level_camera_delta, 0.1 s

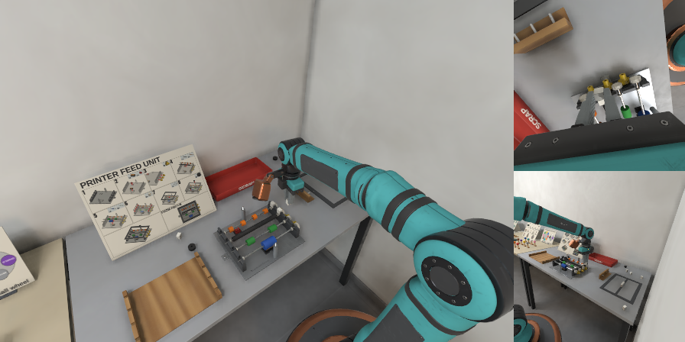R 116 683 704, 1 100 1, 44 0 -90, 17. Camera 793, -1 61 79, 100 1 0

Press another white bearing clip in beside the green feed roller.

R493512456499482501483
